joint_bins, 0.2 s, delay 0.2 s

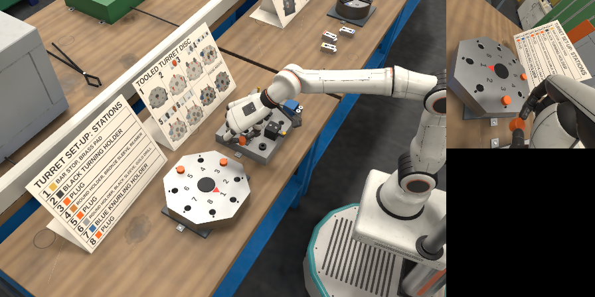R joints -10 2 100 3 48 -58, 639 142 130, 16 -17 -97, 73 68 0, 9, tips 25 44 154, 26 86 156, 9 64 89, -15 60 80, -31 59 73. Torso joints 343. Base. Camera 329 1000 1223, 25 -57 -78, -92 -40 -1

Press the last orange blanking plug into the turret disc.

110 137 118 116 127 147 0 128 128 128 128 128 128 128 128 128 128 128 128 128 128 128 128 128 128 128
